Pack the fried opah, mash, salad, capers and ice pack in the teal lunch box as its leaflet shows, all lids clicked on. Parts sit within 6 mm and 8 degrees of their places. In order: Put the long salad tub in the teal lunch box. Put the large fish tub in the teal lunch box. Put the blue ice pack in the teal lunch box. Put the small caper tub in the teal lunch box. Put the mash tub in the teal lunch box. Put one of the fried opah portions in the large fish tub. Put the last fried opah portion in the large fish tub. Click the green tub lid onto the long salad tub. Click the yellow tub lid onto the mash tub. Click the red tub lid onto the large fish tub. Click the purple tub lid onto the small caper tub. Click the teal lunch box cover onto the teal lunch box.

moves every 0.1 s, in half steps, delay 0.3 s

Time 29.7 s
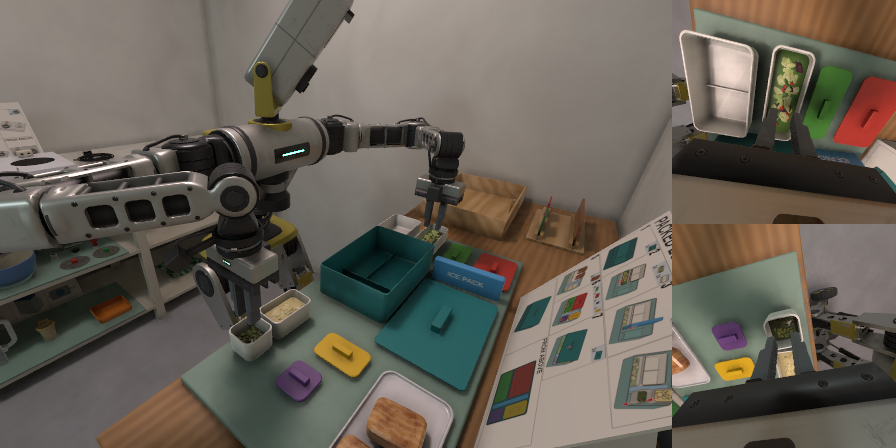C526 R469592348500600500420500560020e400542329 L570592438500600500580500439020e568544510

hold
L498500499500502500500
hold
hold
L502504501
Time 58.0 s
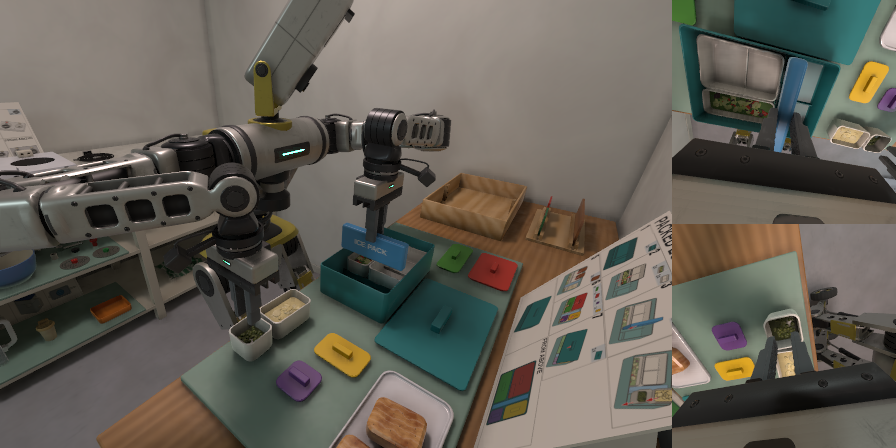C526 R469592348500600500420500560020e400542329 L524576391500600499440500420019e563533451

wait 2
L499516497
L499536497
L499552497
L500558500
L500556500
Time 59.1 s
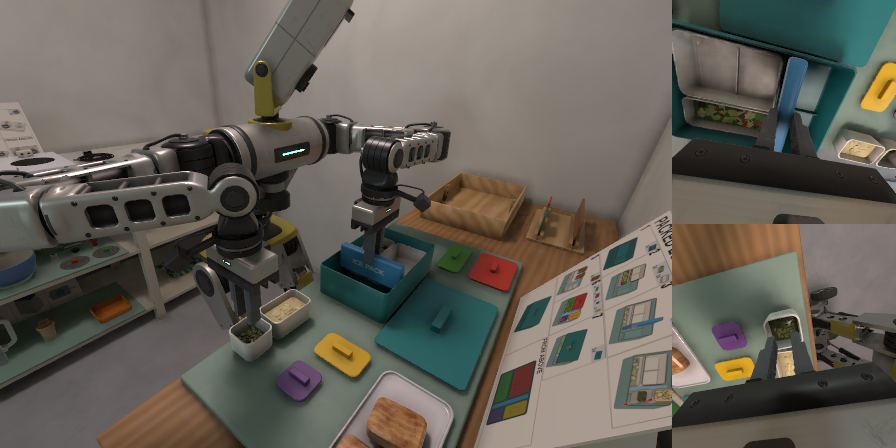C526 R469592348500600500420500560020e400542329 L524589390500600499440500420019e563540451

L500526500
L500528500503500499500
hold
hold
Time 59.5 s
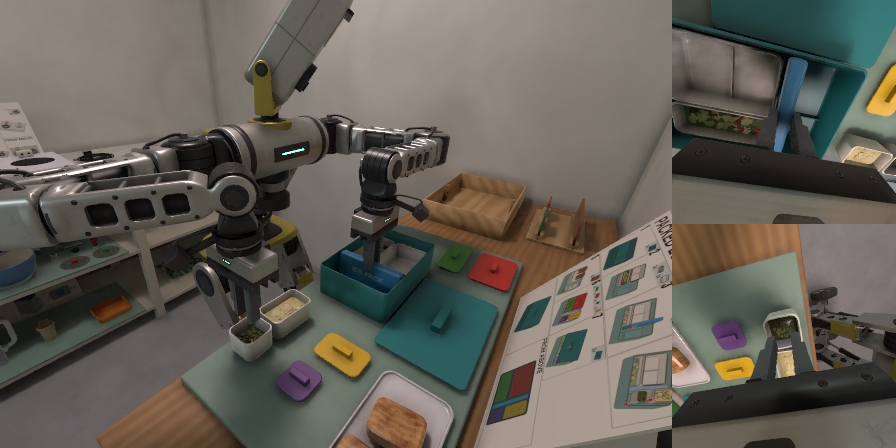C526 R469592348500600500420500560020e400542329 L524593390500600499440499420019e564542451

L500514500
L500496500
L500466500
L500436500
L499428502
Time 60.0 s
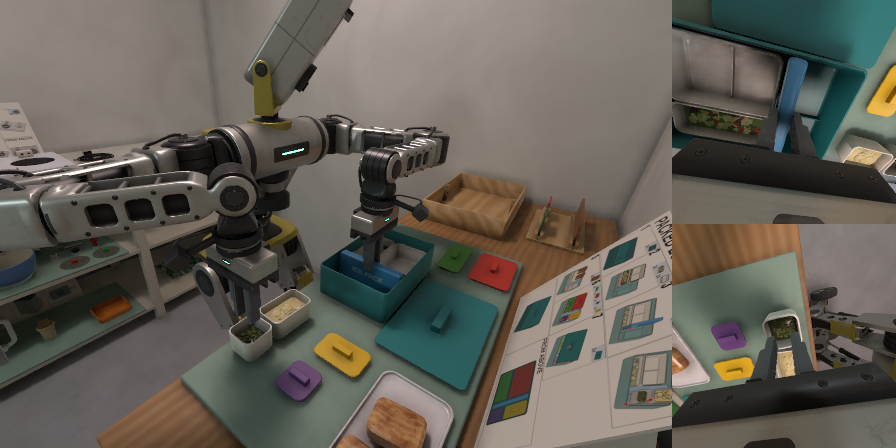C526 R469592348500600500420500560020e400542329 L524593390501600499440500420019e563542451

L498438499
L498458499
L500474500
hold
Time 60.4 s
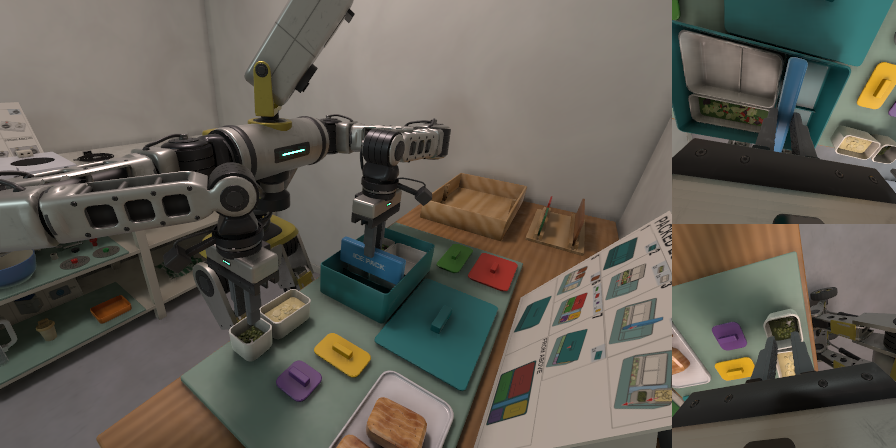C526 R469592348500600500420500560020e400542329 L524583391500600500440500420019e563536451

L500494500
L500498500
hold
hold
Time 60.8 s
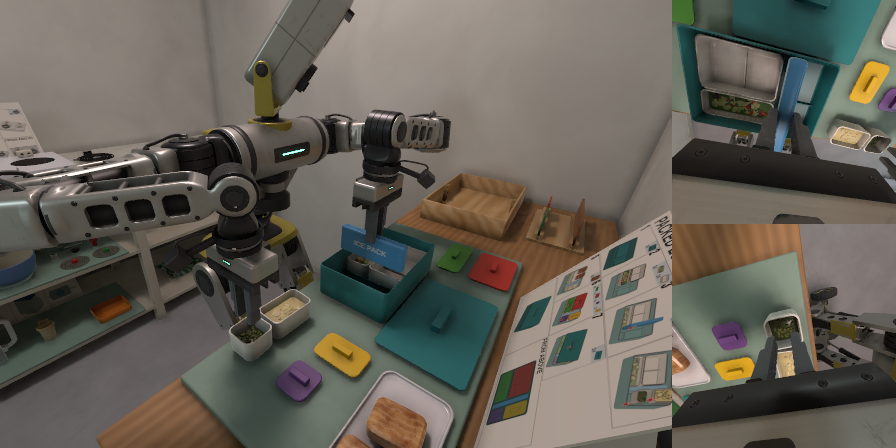C526 R469592348500600500420500560020e400542329 L524577390500600500440500420019e562533450

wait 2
L500516500
L502536501
L502552501
L500558500
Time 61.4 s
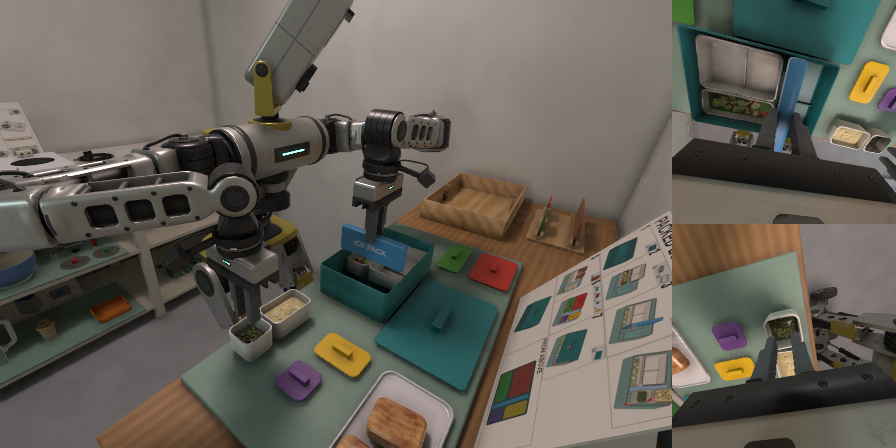C526 R469592348500600500420500560020e400542329 L524576390500600500440500420019e562533450

L500556500
L500548500
L500536500
L500526500e500508500
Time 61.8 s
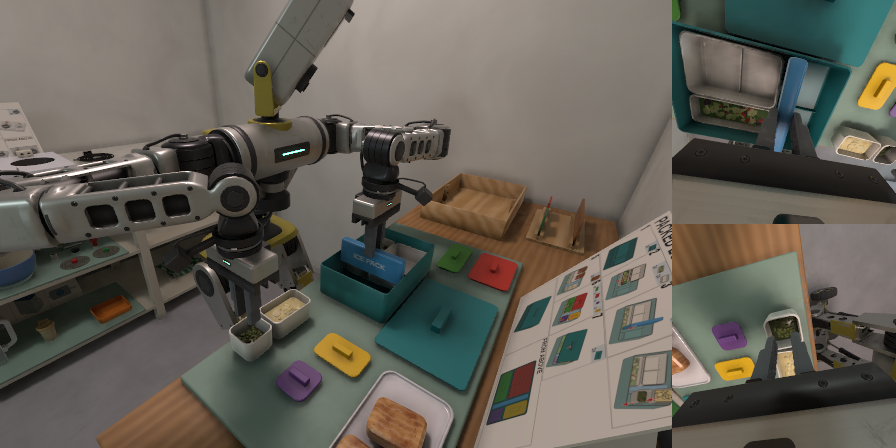C526 R469592348500600500420500560020e400542329 L524586390500600500440500420019e563538451

L500518500e500502500
L500512500
hold
hold
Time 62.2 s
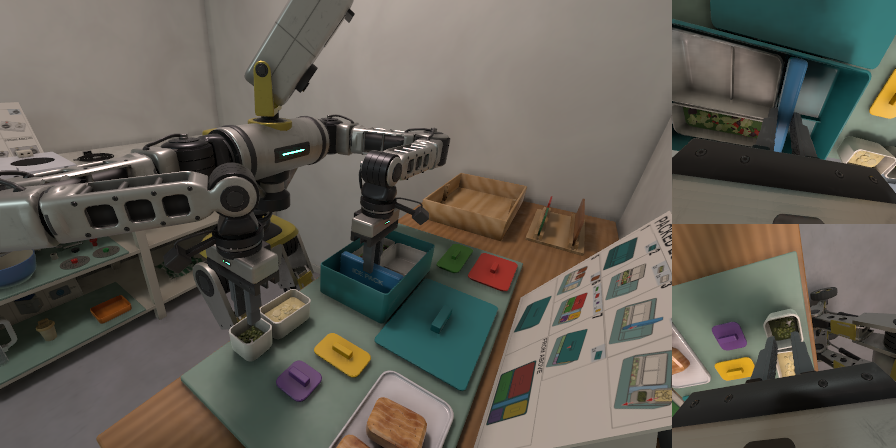C526 R469592348500600500420500560020e400542329 L524595390500600500440500420019e563542451

R502514501 L500502500500500500511
R501528503500498500500
R501532503 L500498500
R502530501 L500492500
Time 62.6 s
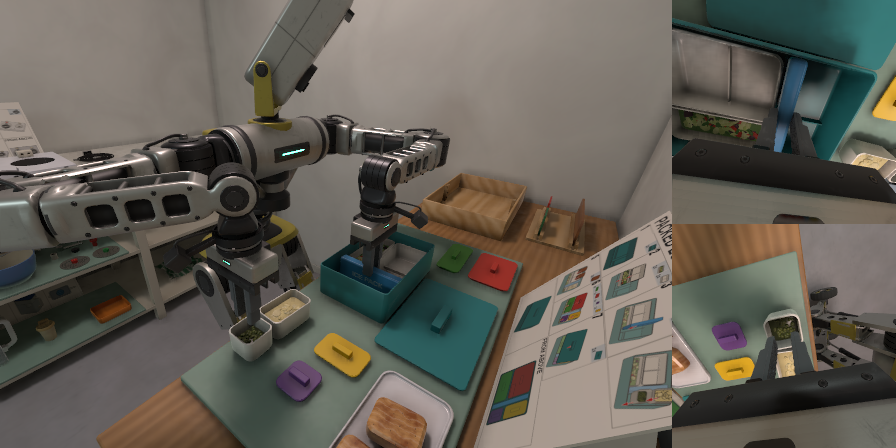C526 R469592348500600500420500560020e400542329 L524597390501600500440500420019e563543451

R502522501 L500476500
R500512500500500500522 L500462500
R500506500 L502448501500494500500
R500506500 L506444505500488500500
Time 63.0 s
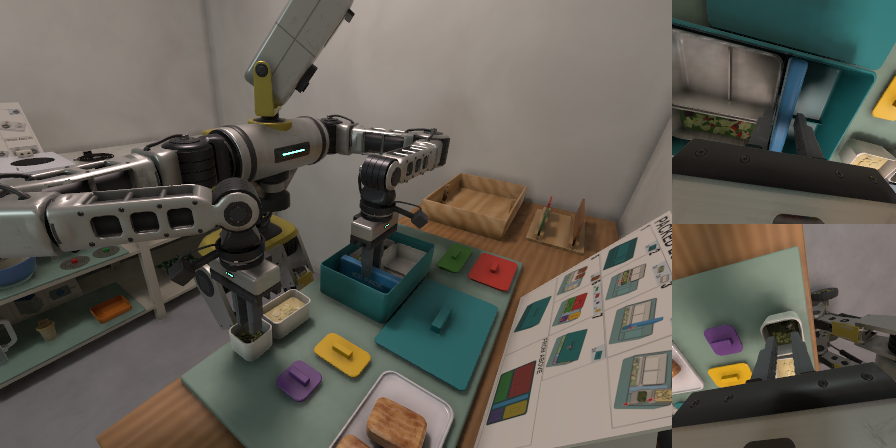C526 R469598348500600500419500559020e400543328 L524596390501600500440500420030e563542451

L529456518500476500500
R500502500 L553472532500462500500
R500484500 L576486545502448501500
R500462500 L590496554500440500500
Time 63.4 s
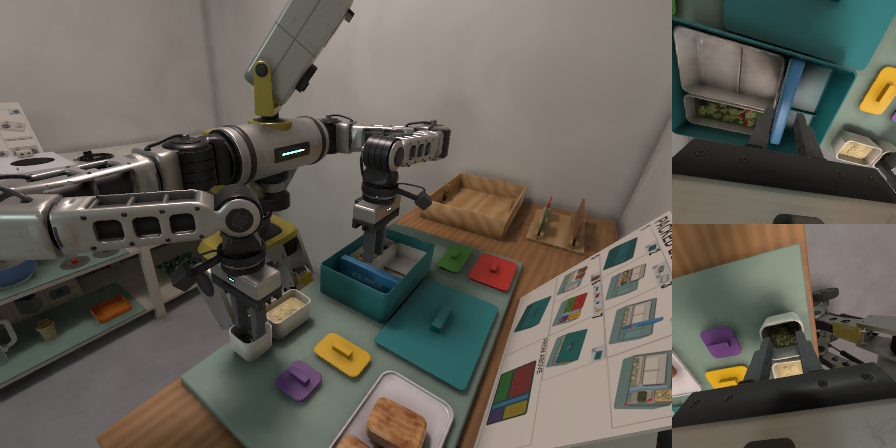C526 R469599349500600500419500559033e400543328 L525586391501600500444500417030e563537451

R502436501 L596500559500436500500
R504422506 L595500561500436500500
R521428521 L596500559500436500500
R542444542 L596502559500436500500
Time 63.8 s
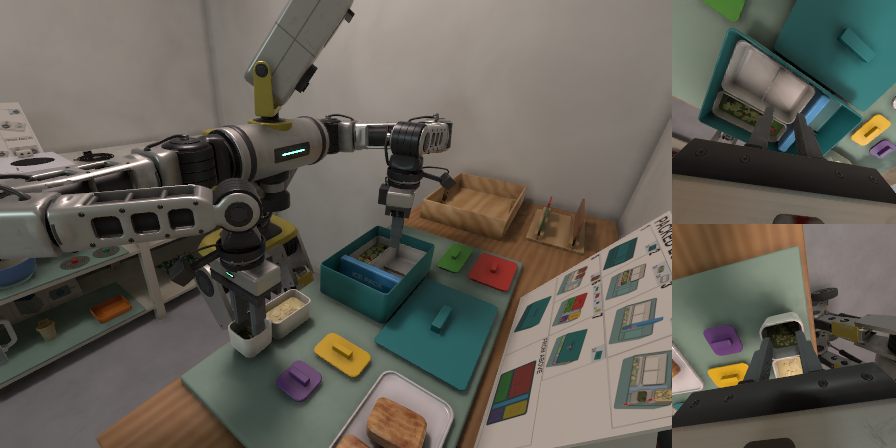C526 R469596348500600500419500559033e400543328 L539582400501600500476500403030e569536465

R562466565 L598502560502436501500
R578482579500502500500 L596500559503438499500
R583494586 L593500555501440498500
R584498589e648474502 L586502552501442498500e496494547
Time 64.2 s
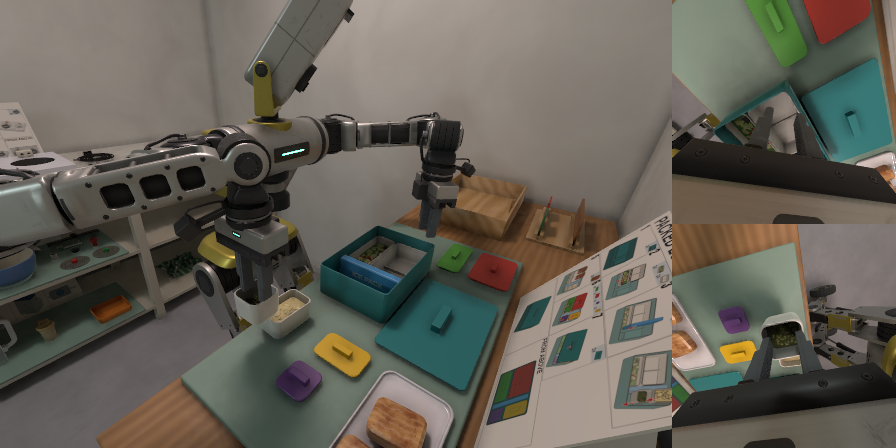C526 R474581353500600500419500559033e409540325 L560582412500600499523499403030e572537483

R582500588 L572510545500450500500
R578500582 L555514533500462500500
R568502570 L533520520500474500500
R556502555 L515520510501484498500
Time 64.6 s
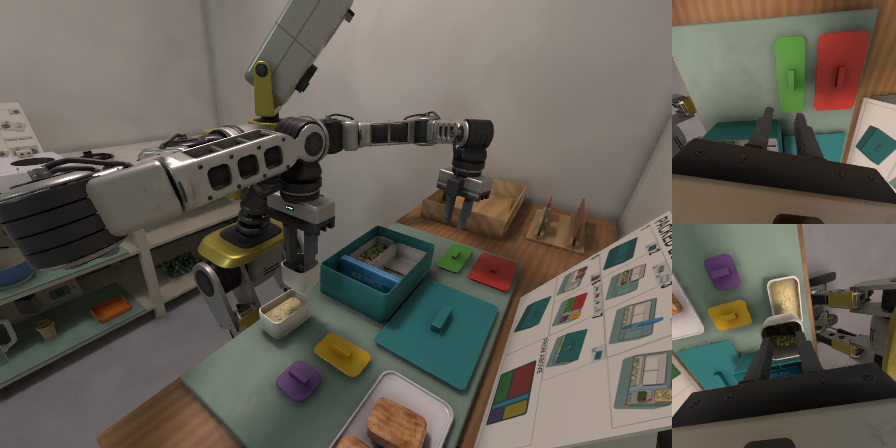C526 R491579371500600500420500560033e440535321 L580583425500600501564500423030e571537495

R537500538501502498500 L504512502501492498500
R522500524
R512500512
L500500500
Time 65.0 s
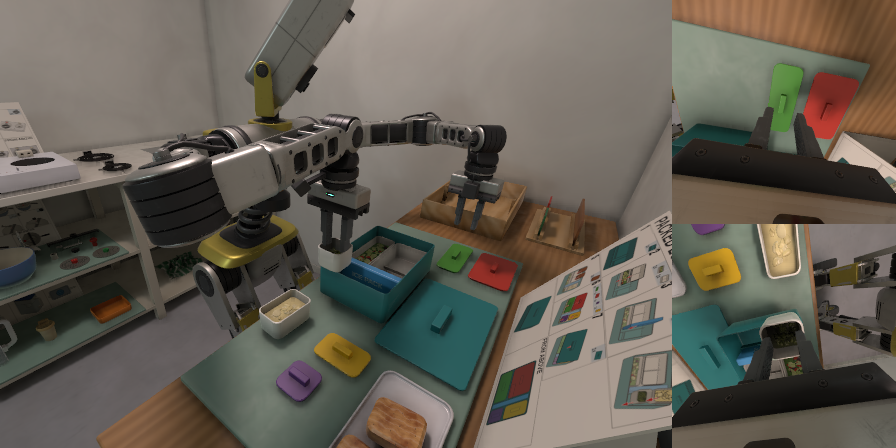C526 R505579386500600500420500560033e464532328 L588586430500600501579500438030e571539499

hold
hold
hold
hold
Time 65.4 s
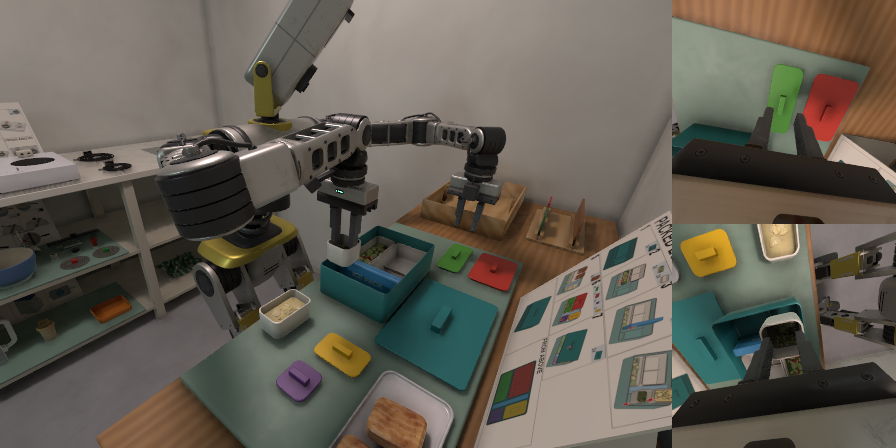C526 R509579390500600500420500560033e468532330 L588587429500600501579500439030e571539499

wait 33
R499512502500498500500
R499526502
R496538503500498500500
R496544500
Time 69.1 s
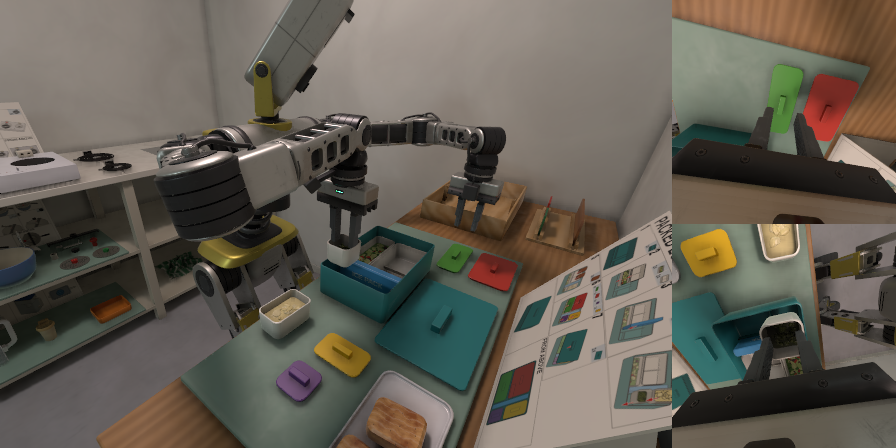C526 R509579389500600500420500560033e468532330 L588587430500600501579500439030e571539499

R494550499
R496552500e497520496
R497544501
R500530500
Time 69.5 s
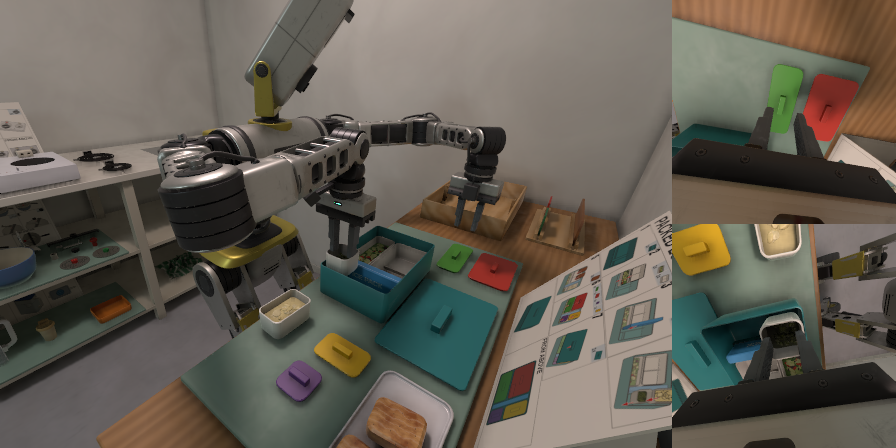C526 R508586390500600500420500559033e468536330 L588587430500600501579500439030e571539499

R501518498
R504514497
R504512497
R500514500
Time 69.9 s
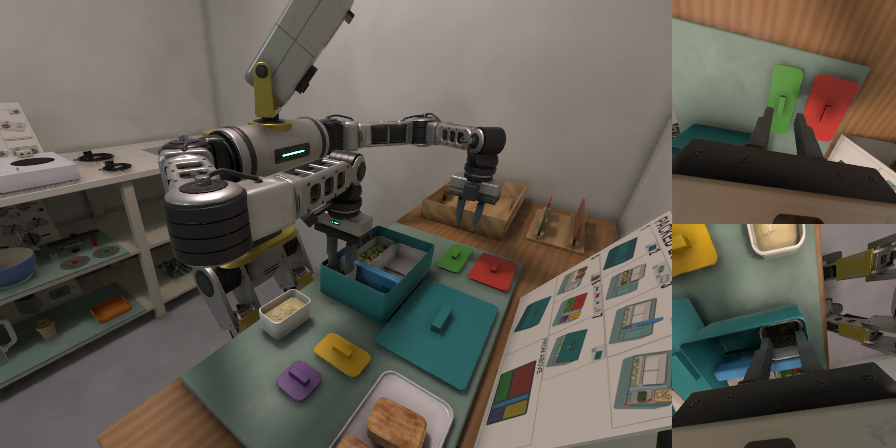C526 R508595390500600500420500559033e468540329 L588587430500600501579500439030e571539499

hold
R500504500
hold
hold
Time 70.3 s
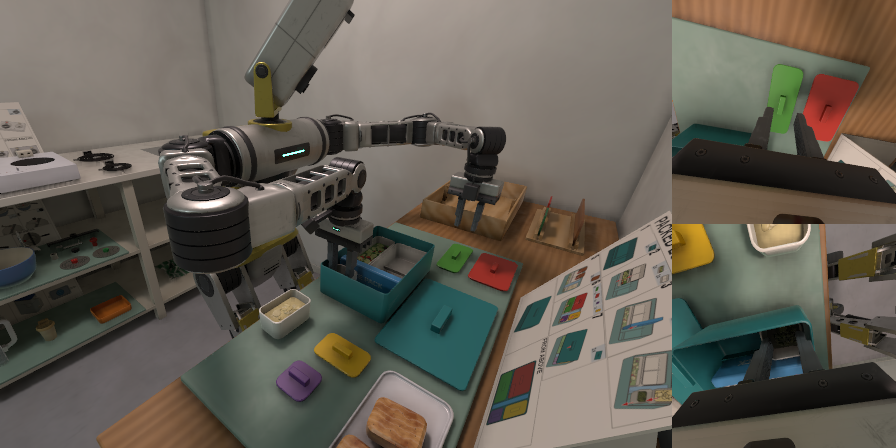C526 R508598389500600500420500559033e468541329 L588587430500600501579500439030e571539499

hold
hold
R500504500500500500500
hold
R500504500500500500489
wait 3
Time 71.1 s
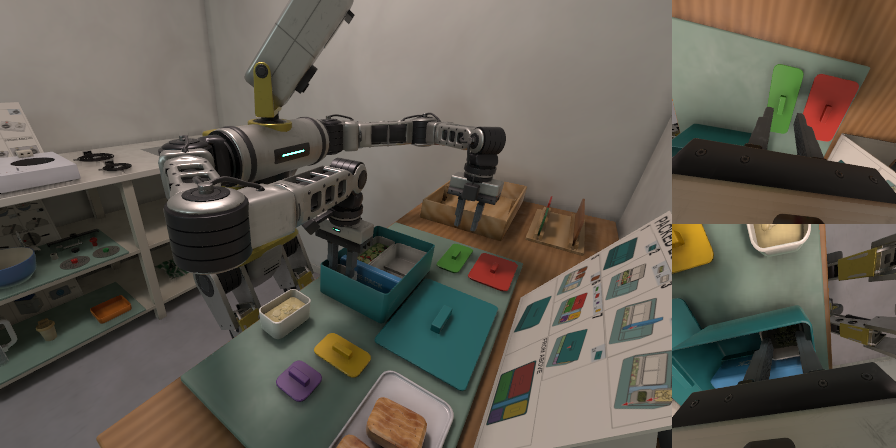C526 R508598389500600500420500559033e468541329 L588587430500600501579500439030e571539499

hold
hold
R500496500
R500482500
R500464500
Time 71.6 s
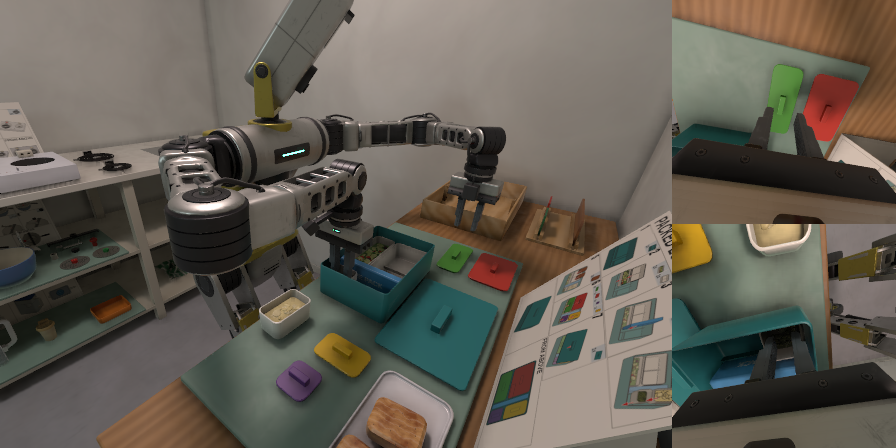C526 R508599389500600500420500559022e468542329 L588587430500600501579500439030e571539499

R500448500
R498436499
R486440487500502500500
R468456469500502500497
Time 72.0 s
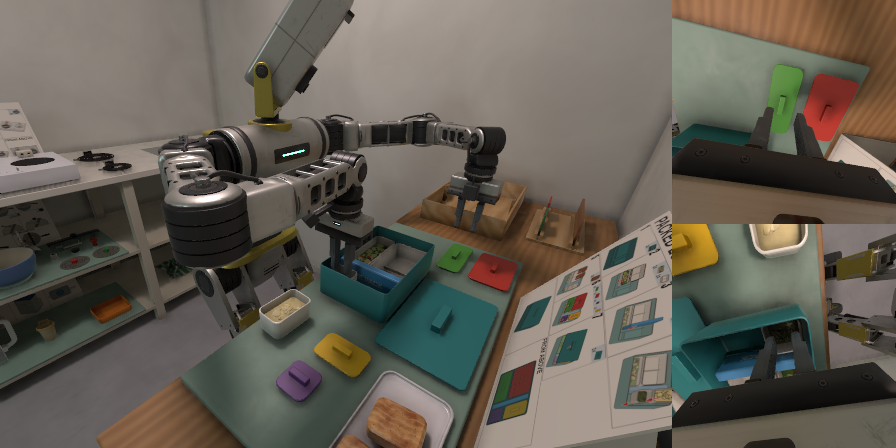C526 R508594389500600500420500559022e468540329 L588587429500600501579500439030e571539499

R447476448500504500500
R429492431
R421504425500506500500
R421516425499506502500e366516478
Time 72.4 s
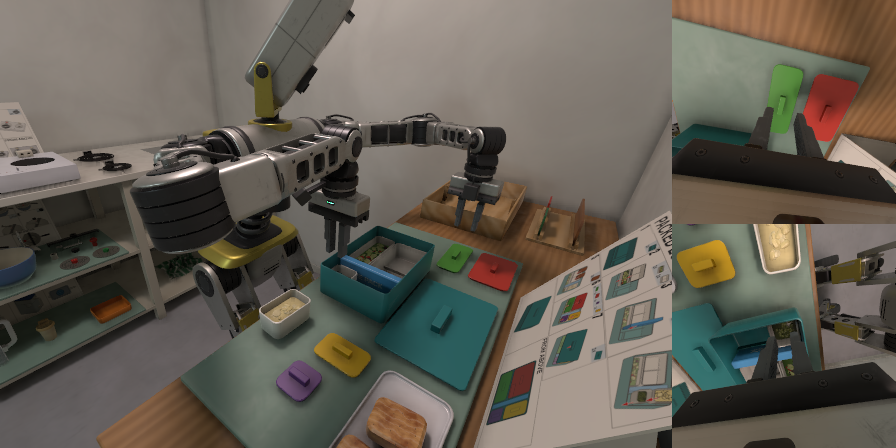C526 R503582385501600500420500560019e463534327 L588587430500600501579500439030e571539499

R434526438499504502500
R451536454499504502500
R470538470
R487530485
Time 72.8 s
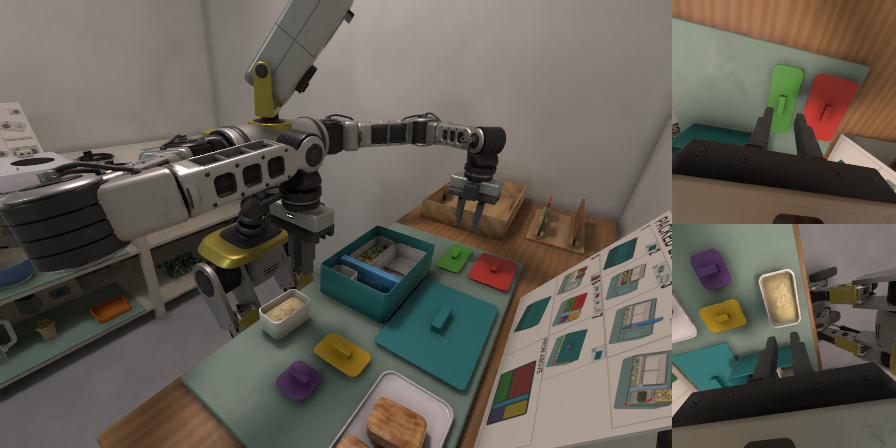C526 R487584369501600500423501563019e437537321 L588587429500600501579500439030e571539499

R497520496
R500510500500502500500
hold
hold
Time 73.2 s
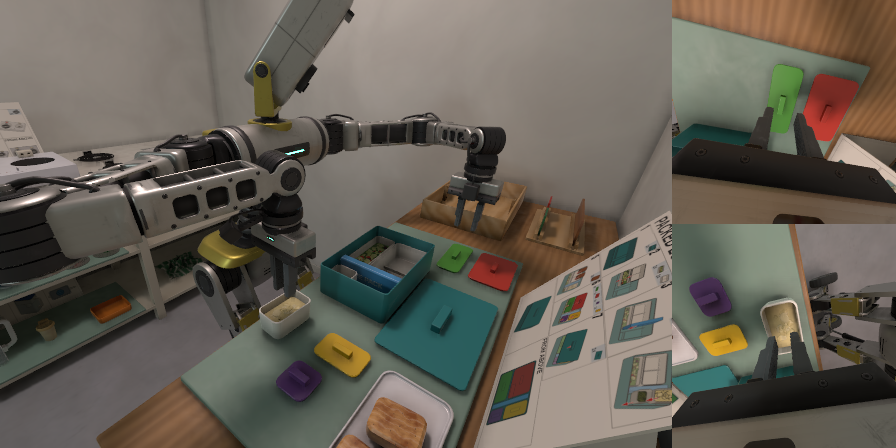C526 R482591364500600500423500564019e424541321 L588587429500600501579500439030e571539499

hold
R500500500
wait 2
R500514500
R500526500500498500500
R500532500
R500530500
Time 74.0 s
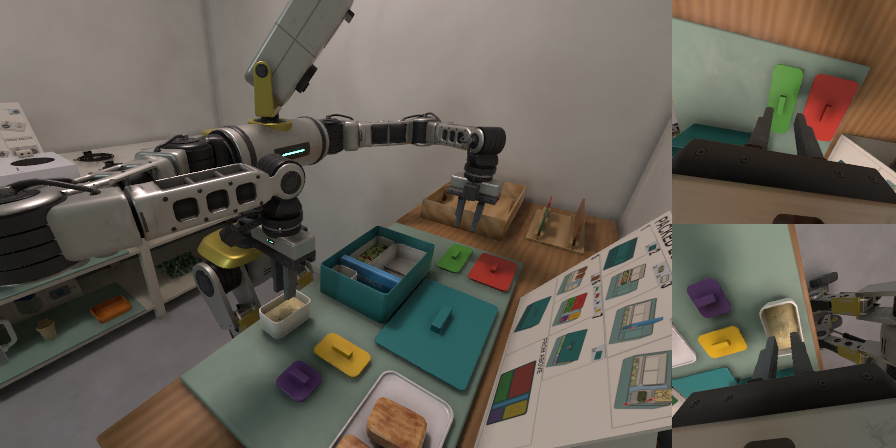C526 R482592364500600500424500565019e424541321 L588587430500600501579500439030e571539499

R500522500
R500512500500500500523
R500508500
R500506500
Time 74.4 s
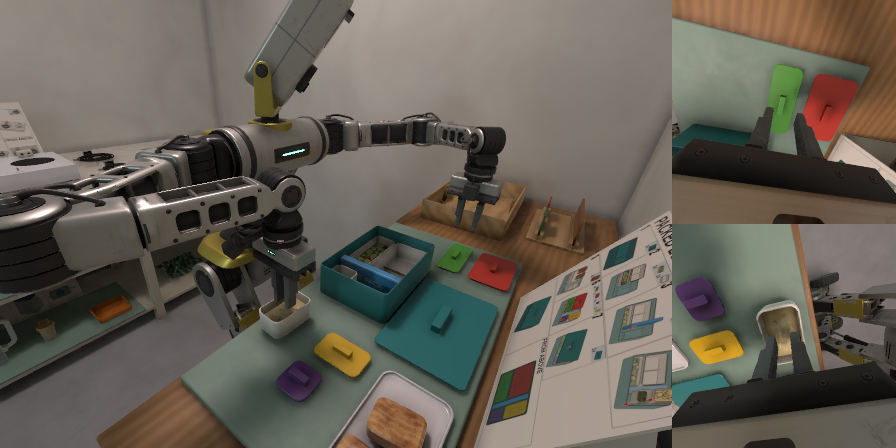C526 R482598364500600500423500564019e424544321 L588587429500600501579500439030e571539499

hold
R500502500
R500486500500492500500
R502466501500482500500
R510442502501462498500
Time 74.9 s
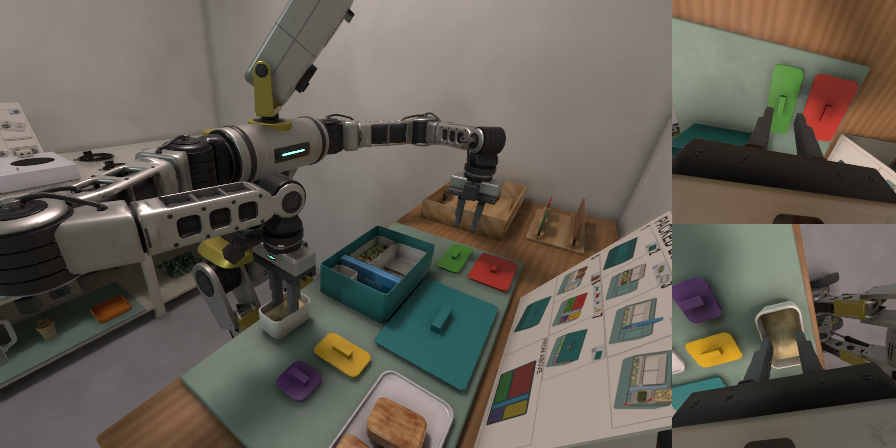C526 R482599364500600500423500564033e424544321 L588587430500600501579500439030e571539499

R517428506500442500500e525464499
R532428511498432499500e549462499
R548440516500430500500
R562460523500432500500
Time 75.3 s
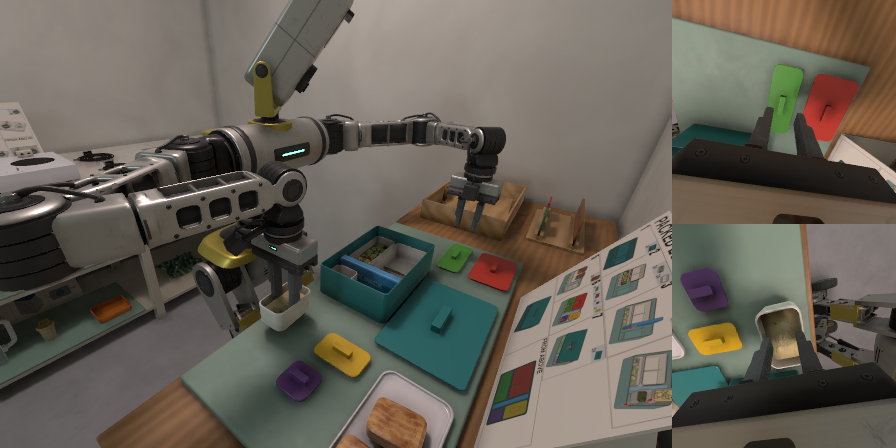C526 R482593364500600501415500553033e425542321 L588587430500600501579500439030e571539499

R570478525500432500500
R576490527500432500500
R577496528500432500500
R577500528501432498500
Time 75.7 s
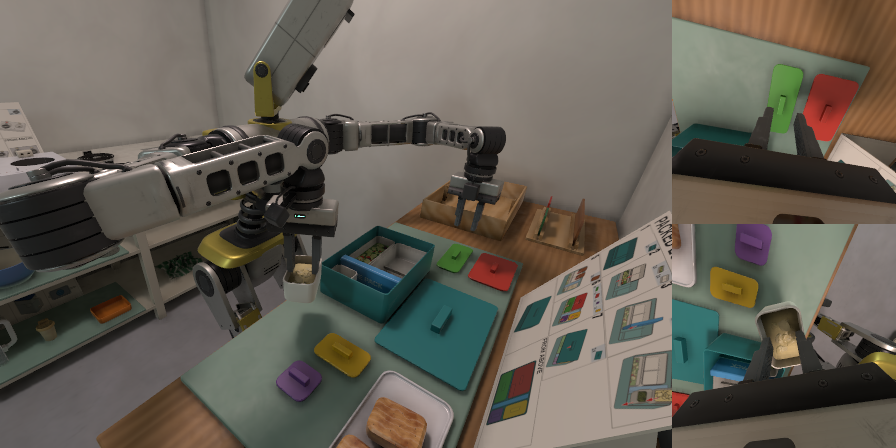C526 R492580367500600500400500505033e438536321 L588587429500600501579500439030e571539499

R577500528501432498500
R572500525501436498500e569498528
R562500523500444500500e558494528
R546498515498458499500
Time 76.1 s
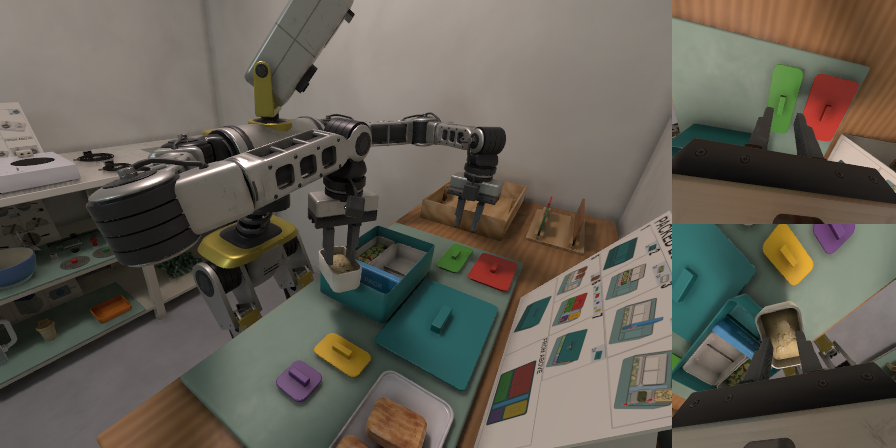C526 R508579373499600500410500456033e457536325 L588587430500600501579500439030e571539499

R529498509499474497500
R513498504501488498500
hold
R500500500
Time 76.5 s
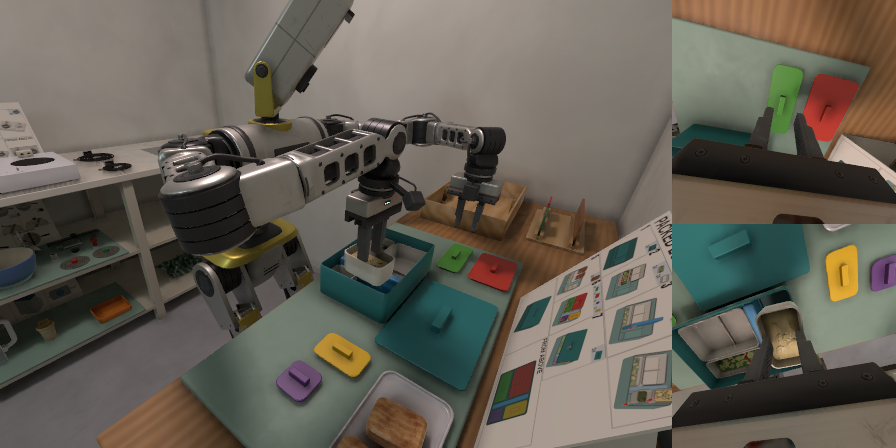C526 R521579378499600500436499424033e469536330 L588587430500600501579500439030e571539499

R500500500500500500500
hold
hold
R500500500
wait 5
